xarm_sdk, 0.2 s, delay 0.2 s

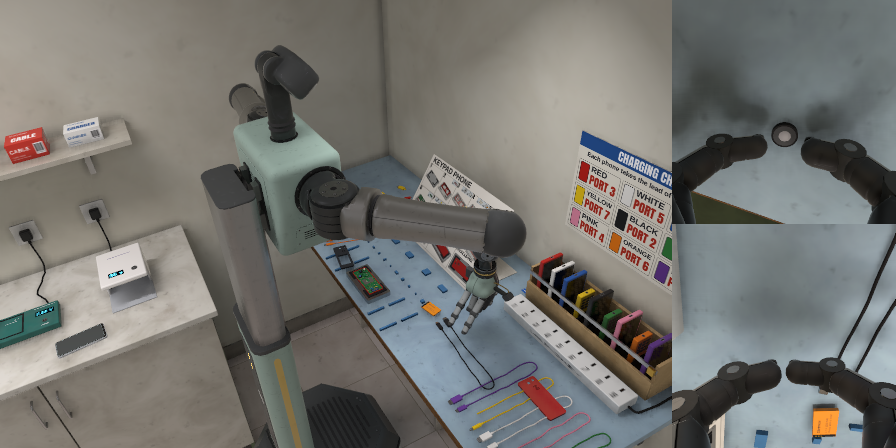R 456 -287 925, 0 1 -100, -97 -25 0, 2, tips 0 -11 129, 23 103 129, 0 9 130, -23 103 129. L 291 510 861, -1 2 -100, 40 -92 -2, 22, tips 0 21 129, 23 -103 129, 0 -19 131, -23 -99 133. Base. Camera -286 -1141 2066, 29 75 -59, 90 -43 -10
right.set_servo_cartesian([456.2, -286.8, 924.7, 179.9, 0.4, -75.6])
right.set_gripper_position(16)
right.move_thumb(0.0, -11.1, 129.2)
right.move_index(23.0, 102.6, 129.2)
right.move_middle(0.0, 9.0, 130.2)
right.move_ring(-23.0, 102.9, 128.8)
left.set_servo_cartesian([291.2, 510.4, 860.7, -178.7, 0.0, 23.3])
left.set_gripper_position(148)
left.move_thumb(0.0, 20.7, 128.6)
left.move_index(23.0, -102.9, 128.9)
left.move_middle(0.0, -19.0, 130.7)
left.move_ring(-23.0, -98.6, 132.7)
base.move(0.0, 0.0, 0.0)

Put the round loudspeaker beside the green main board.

right.set_servo_cartesian([456.1, -286.9, 924.7, 179.9, 0.5, -75.6])
right.set_gripper_position(22)
right.move_thumb(0.0, -11.4, 129.1)
right.move_index(23.0, 102.9, 129.4)
right.move_middle(0.0, 9.3, 130.4)
right.move_ring(-23.0, 102.8, 128.9)
left.set_servo_cartesian([290.9, 509.6, 848.1, -178.7, 0.0, 23.3])
left.set_gripper_position(149)
left.move_thumb(0.0, 20.8, 128.6)
left.move_index(23.0, -102.2, 129.6)
left.move_middle(0.0, -19.4, 130.6)
left.move_ring(-23.0, -102.7, 128.7)
base.move(0.0, -0.1, 0.0)
